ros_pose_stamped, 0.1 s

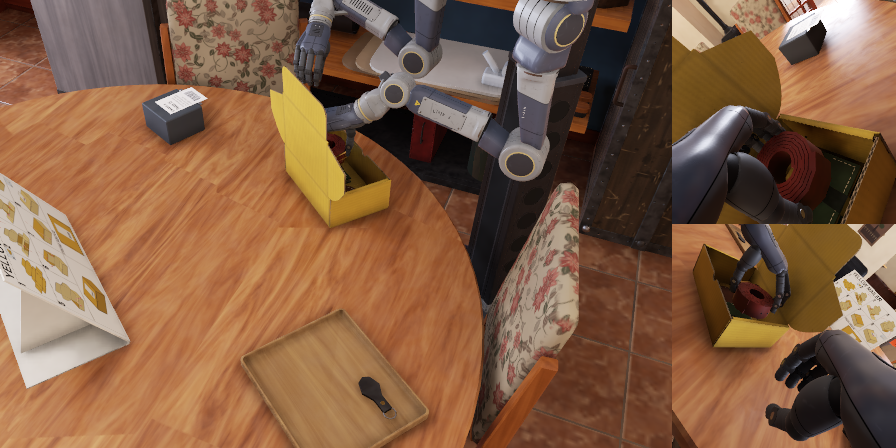R 354 -301 136, 15 21 -97, 55 80 25, 26, tips 15 26 124, 21 67 125, 4 67 125, -13 68 122, -27 70 110. L 405 -70 96, 18 -10 -98, -85 48 -21, 81, tips 15 0 125, 21 -95 126, 4 -96 126, -13 -91 121, -28 -93 108. Base. Camera 856 1138 1038, -27 -68 -68, -94 35 2
right_pose: {position: {x: 0.3536, y: -0.3014, z: 0.1362}, orientation: {x: 0.294, y: 0.947, z: 0.122, w: 0.039}}
right_gripper: {position: 0.0260}
right_thumb: {thumb_x: 0.0147, thumb_y: 0.0262, thumb_z: 0.1242}
right_index: {index_x: 0.0206, index_y: 0.0673, index_z: 0.1252}
right_middle: {middle_x: 0.0036, middle_y: 0.0671, middle_z: 0.1253}
right_ring: {ring_x: -0.0128, ring_y: 0.0681, ring_z: 0.1216}
right_little: {little_x: -0.0274, little_y: 0.0705, little_z: 0.1096}
left_pose: {position: {x: 0.4046, y: -0.0701, z: 0.0962}, orientation: {x: -0.500, y: 0.860, z: -0.089, w: 0.053}}
left_gripper: {position: 0.0806}
left_thumb: {thumb_x: 0.0147, thumb_y: -0.0001, thumb_z: 0.1247}
left_index: {index_x: 0.0213, index_y: -0.0955, index_z: 0.1257}
left_middle: {middle_x: 0.0036, middle_y: -0.0960, middle_z: 0.1255}
left_ring: {ring_x: -0.0129, ring_y: -0.0913, ring_z: 0.1214}
left_little: {little_x: -0.0280, little_y: -0.0934, little_z: 0.1077}
base: {forward: 0.0000, left: 0.0000, turn_left: 0.000}

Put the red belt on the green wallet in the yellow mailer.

right_pose: {position: {x: 0.3534, y: -0.3011, z: 0.1364}, orientation: {x: 0.294, y: 0.947, z: 0.122, w: 0.039}}
right_gripper: {position: 0.0265}
right_thumb: {thumb_x: 0.0149, thumb_y: 0.0261, thumb_z: 0.1243}
right_index: {index_x: 0.0205, index_y: 0.0674, index_z: 0.1252}
right_middle: {middle_x: 0.0037, middle_y: 0.0672, middle_z: 0.1253}
right_ring: {ring_x: -0.0127, ring_y: 0.0682, ring_z: 0.1216}
right_little: {little_x: -0.0273, little_y: 0.0700, little_z: 0.1096}
left_pose: {position: {x: 0.4053, y: -0.0720, z: 0.0677}, orientation: {x: -0.499, y: 0.860, z: -0.092, w: 0.051}}
left_gripper: {position: 0.0656}
left_thumb: {thumb_x: 0.0147, thumb_y: -0.0209, thumb_z: 0.1247}
left_index: {index_x: 0.0210, index_y: -0.0833, index_z: 0.1274}
left_middle: {middle_x: 0.0045, middle_y: -0.0896, middle_z: 0.1256}
left_ring: {ring_x: -0.0126, ring_y: -0.0901, ring_z: 0.1215}
left_little: {little_x: -0.0279, little_y: -0.0936, little_z: 0.1077}
base: {forward: -0.0001, left: 0.0000, turn_left: 0.000}
